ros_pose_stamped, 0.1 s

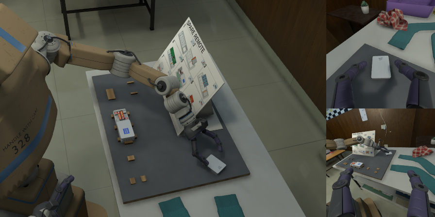R 358 -195 1061, 49 82 -31, 80 -56 -21, 126, tips 0 -74 146, 0 74 147. L 678 202 869, 72 -40 -58, -48 -88 0, 66, tips 0 42 146, 0 -41 147. Base. Camera 640 -684 2006, -12 68 -73, 97 23 5
right_pose: {position: {x: 0.3581, y: -0.1952, z: 1.0612}, orientation: {x: -0.744, y: -0.318, z: -0.475, w: 0.346}}
right_gripper: {position: 0.1261}
right_thumb: {thumb_x: 0.0000, thumb_y: -0.0744, thumb_z: 0.1461}
right_index: {index_x: 0.0000, index_y: 0.0736, index_z: 0.1467}
left_pose: {position: {x: 0.6781, y: 0.2015, z: 0.8689}, orientation: {x: 0.860, y: -0.220, z: 0.446, w: 0.116}}
left_gripper: {position: 0.0656}
left_thumb: {thumb_x: 0.0000, thumb_y: 0.0415, thumb_z: 0.1464}
left_index: {index_x: 0.0000, index_y: -0.0407, index_z: 0.1465}
base: {forward: 0.0000, left: 0.0000, turn_left: 0.000}

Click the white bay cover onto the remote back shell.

right_pose: {position: {x: 0.3586, y: -0.1956, z: 1.0609}, orientation: {x: -0.744, y: -0.318, z: -0.475, w: 0.346}}
left_pose: {position: {x: 0.6863, y: 0.1961, z: 0.8492}, orientation: {x: 0.858, y: -0.222, z: 0.449, w: 0.114}}
left_gripper: {position: 0.0657}
left_thumb: {thumb_x: 0.0000, thumb_y: 0.0417, thumb_z: 0.1464}
left_index: {index_x: 0.0000, index_y: -0.0409, index_z: 0.1466}
base: {forward: 0.0000, left: 0.0001, turn_left: 0.000}
